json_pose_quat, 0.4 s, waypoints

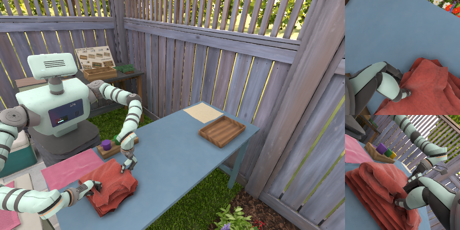R 581 -159 64, -1 34 -94, -3 94 34, 8, tips 14 34 105, 18 54 105, 4 55 105. L 605 0 63, -11 -63 -77, -13 -76 64, 9, tips 10 -23 104, 19 -44 105, 3 -46 105. Base. Camera 1108 -353 775, -47 70 -53, 82 58 4
{"right": {"position": [0.581, -0.159, 0.064], "rotation": [0.002, 0.014, -0.985, -0.175], "gripper": 0.008, "thumb": [0.014, 0.034, 0.105], "index": [0.018, 0.054, 0.105], "middle": [0.004, 0.055, 0.105]}, "left": {"position": [0.605, 0.000, 0.063], "rotation": [0.337, 0.938, -0.081, -0.029], "gripper": 0.009, "thumb": [0.010, -0.023, 0.104], "index": [0.019, -0.044, 0.105], "middle": [0.003, -0.046, 0.105]}, "base": [0.000, 0.000, 0.000]}

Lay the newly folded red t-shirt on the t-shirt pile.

{"right": {"position": [0.582, -0.165, 0.063], "gripper": 0.034, "thumb": [0.013, 0.017, 0.105], "index": [0.018, 0.062, 0.105], "middle": [0.004, 0.064, 0.105]}, "left": {"position": [0.605, 0.006, 0.064], "rotation": [0.330, 0.940, -0.087, -0.028], "gripper": 0.033, "thumb": [0.014, -0.016, 0.105], "index": [0.018, -0.062, 0.105], "middle": [0.004, -0.063, 0.105]}}
